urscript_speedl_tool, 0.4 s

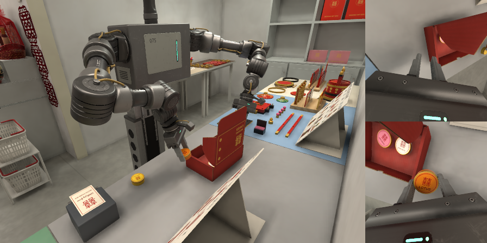R -12 468 685, 32 95 4, -26 12 -96, 55. L 264 444 883, -27 91 -32, -88 -37 -31, 24. Base. Camera 577, -2 43 90, 100 4 0

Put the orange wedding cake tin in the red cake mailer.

speedl(in_tool([0.001, -0.006, 0.002, -0.01, 0.01, -0.01]), a=5) # right
rq_move(133) # right
speedl(in_tool([0.137, -0.027, -0.030, -0.55, -0.16, -0.37]), a=5) # left
rq_move(255) # left
set_base([0.000, 0.000, 0.000])
